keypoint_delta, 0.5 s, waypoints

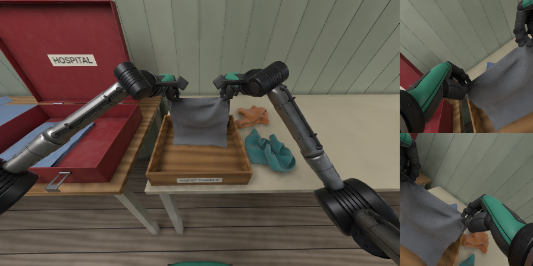R 95 239 469, -13 90 41, -14 -42 89, 0, tips 16 44 122, 23 57 126, 3 58 126, -13 50 121, -28 52 109. L -96 243 468, 12 90 41, -11 42 -90, 1, tips 17 -44 122, 22 -61 126, 4 -59 125, -12 -53 122, -28 -54 109. Base. Head 0 33. Camera 477, 0 67 75, 100 0 0

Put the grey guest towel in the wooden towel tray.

R500527536500502498500502498t504531482i497477489m501487493r500500500l500500500 L499528537500499502499503494t503470482i498522490m501511495r500499500
